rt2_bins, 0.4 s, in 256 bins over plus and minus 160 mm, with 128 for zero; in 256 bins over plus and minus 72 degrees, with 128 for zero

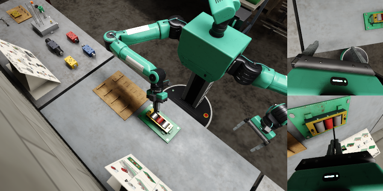R 523 13 134, 41 43 -81, -12 90 42, 5. L 359 439 196, 49 -15 -86, -31 -95 -1, 110. Base. Camera 917 256 1084, -38 -33 -86, -69 72 2

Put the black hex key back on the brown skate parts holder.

0 135 79 120 143 146 113 255 128 128 128 128 128 128 0 128 128 128
